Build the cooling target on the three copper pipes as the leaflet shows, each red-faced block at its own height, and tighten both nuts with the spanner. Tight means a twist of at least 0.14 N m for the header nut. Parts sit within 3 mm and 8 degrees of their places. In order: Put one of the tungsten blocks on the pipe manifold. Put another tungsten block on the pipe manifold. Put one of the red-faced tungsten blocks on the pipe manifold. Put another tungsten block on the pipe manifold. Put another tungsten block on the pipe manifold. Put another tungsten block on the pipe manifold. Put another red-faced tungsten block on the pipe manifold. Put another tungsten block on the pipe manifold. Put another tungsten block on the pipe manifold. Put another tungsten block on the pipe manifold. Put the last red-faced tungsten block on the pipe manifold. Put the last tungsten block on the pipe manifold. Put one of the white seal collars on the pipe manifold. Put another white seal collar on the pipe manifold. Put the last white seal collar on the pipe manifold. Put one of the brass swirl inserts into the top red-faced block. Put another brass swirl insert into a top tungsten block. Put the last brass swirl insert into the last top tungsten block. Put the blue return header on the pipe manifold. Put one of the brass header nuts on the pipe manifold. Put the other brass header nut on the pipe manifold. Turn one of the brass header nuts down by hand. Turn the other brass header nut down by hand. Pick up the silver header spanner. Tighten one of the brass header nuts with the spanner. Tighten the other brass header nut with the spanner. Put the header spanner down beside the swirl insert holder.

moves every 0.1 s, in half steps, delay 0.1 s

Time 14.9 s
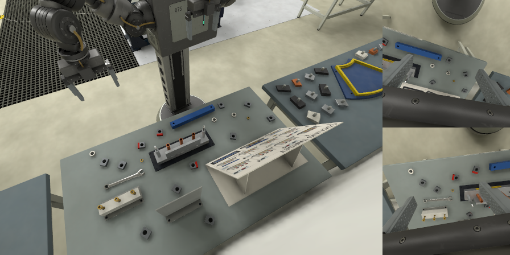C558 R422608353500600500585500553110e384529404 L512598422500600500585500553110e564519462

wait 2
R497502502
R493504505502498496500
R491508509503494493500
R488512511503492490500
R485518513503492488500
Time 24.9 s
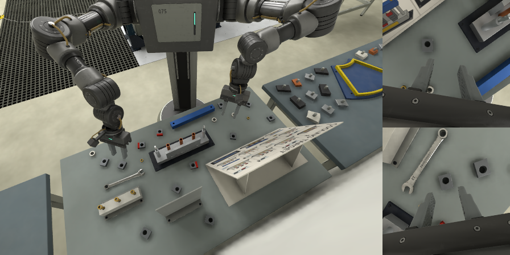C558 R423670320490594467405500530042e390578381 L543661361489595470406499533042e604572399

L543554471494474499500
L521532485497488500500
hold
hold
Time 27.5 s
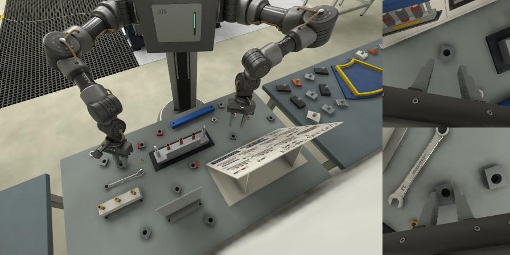C558 R421680316490594467404500529028e392584380 L551670356494594466401500517042e608581399

R540388533506470498500
R563402553509462499500e498422518
R586424566512454499500e518432512
R608446568513450501500
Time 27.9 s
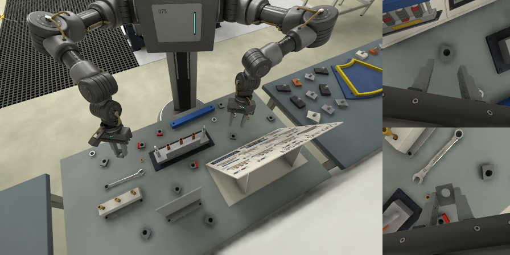C558 R429662322497595470401500511028e391573382 L551670356494594466401500517042e608581399

R620462552513450501500
R631468529511452502500
R632472502511456502500
R629484484510464503500
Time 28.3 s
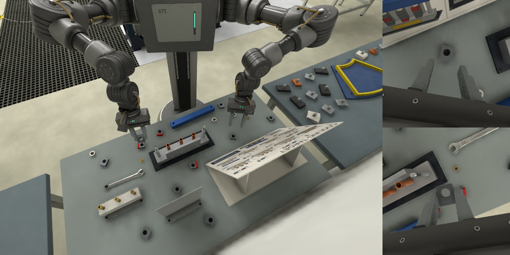C558 R452652332505597478403500477028e402565382 L551670356494594466401500517042e608581399

R605504479506474501500
R566532485503484500500
R527538493500492500500
R506524498
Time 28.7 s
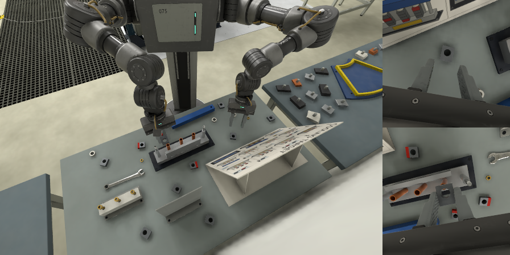C558 R474655329507599485410500457028e424569379 L551670356494594466401500517042e608581399

hold
hold
hold
hold
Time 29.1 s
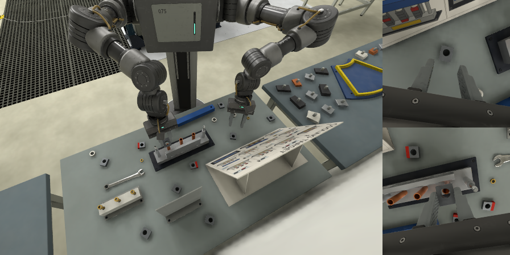C558 R474656329508598484410500457028e424569379 L551670356494594466401500517042e608581399

R500502500
R498508501
R500512503
R501512502
